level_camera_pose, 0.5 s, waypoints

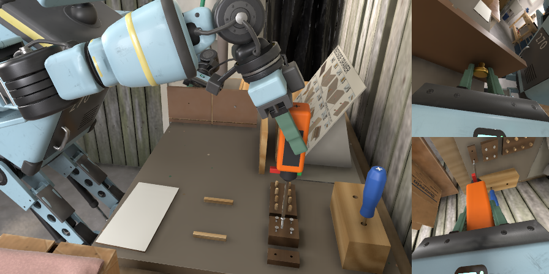R 145 258 491, 49 87 -9, 19 0 98, 42. L -56 456 1147, -34 46 -82, -91 -39 15, 29. Base. Camera 551, 0 46 89, 100 0 0
R536564373549587491519500598042 L486614537466546418409461515029 B500500500

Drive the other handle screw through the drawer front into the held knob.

R520562390541591509538474589032 L486614537466545418410460515000
